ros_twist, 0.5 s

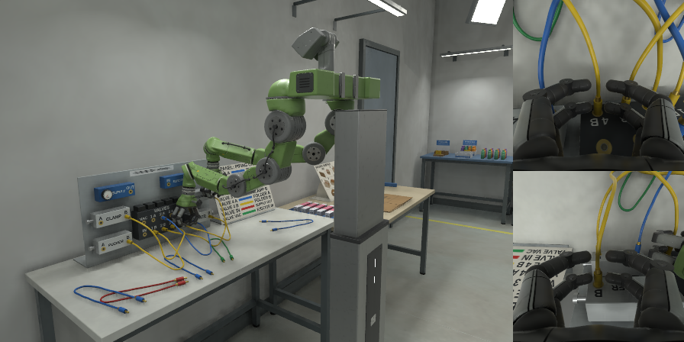R 610 72 178, 5 -1 -100, 2 100 -1, 18, tips 18 -17 131, 18 17 130, -18 17 131, -18 -17 131. L 614 251 80, 5 16 -99, 1 99 16, 18, tips 18 17 130, 18 -17 130, -18 -17 130, -18 16 131. Base. Camera -632 1209 578, 64 -75 -16, -77 -64 -2

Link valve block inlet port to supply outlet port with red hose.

right_twist: {linear: {x: -0.103, y: -0.043, z: 0.015}, angular: {x: 0.01, y: 0.01, z: -0.50}}
right_gripper: {position: 0.026}
right_thumb: {thumb_x: 0.000, thumb_y: -0.008, thumb_z: 0.001}
right_index: {index_x: 0.000, index_y: 0.009, index_z: 0.001}
right_middle: {middle_x: 0.000, middle_y: 0.008, middle_z: 0.000}
right_ring: {ring_x: 0.000, ring_y: -0.008, ring_z: 0.000}
left_twist: {linear: {x: -0.080, y: -0.064, z: 0.097}, angular: {x: -0.05, y: -0.02, z: 0.05}}
left_gripper: {position: 0.020}
left_thumb: {thumb_x: 0.000, thumb_y: 0.000, thumb_z: 0.000}
left_index: {index_x: 0.000, index_y: -0.002, index_z: 0.000}
left_middle: {middle_x: 0.000, middle_y: 0.000, middle_z: 0.000}
left_ring: {ring_x: 0.000, ring_y: 0.004, ring_z: 0.000}
cmd_vel: {linear: {x: 0.000, y: 0.000}, angular: {z: 0.000}}
